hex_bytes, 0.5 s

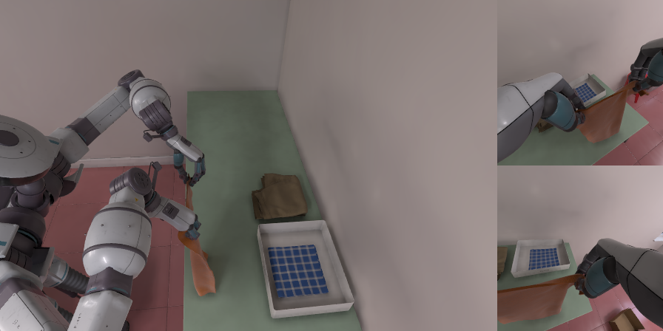R -142 874 619, 11 96 25, 88 2 -47, 0, tips 22 51 151, 29 72 154, 6 69 153. L -163 848 808, -5 96 -27, -100 -3 5, 0, tips 22 -53 151, 30 -72 155, 6 -69 153. Base. Camera 1371, 4 69 73, 100 -6 0

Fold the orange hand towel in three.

8FC8FF7356968BD879FED8008008008008008008008008008206C56C39447EA8A8FFF800800800800800800800800800800800800
